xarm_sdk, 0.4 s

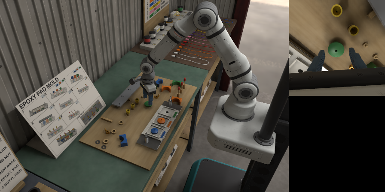R 532 82 56, -1 0 -100, 74 -67 0, 58. Base. Camera 96 1122 986, 31 -71 -63, -92 -40 0
arm.set_servo_cartesian([531.9, 82.0, 56.2, -179.8, 0.3, 48.0])
arm.set_gripper_position(445)
base.move(0.0, 0.0, 0.0)

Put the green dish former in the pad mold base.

arm.set_servo_cartesian([528.9, 81.6, 37.1, -179.8, 0.3, 48.0])
base.move(0.1, 0.0, 0.0)
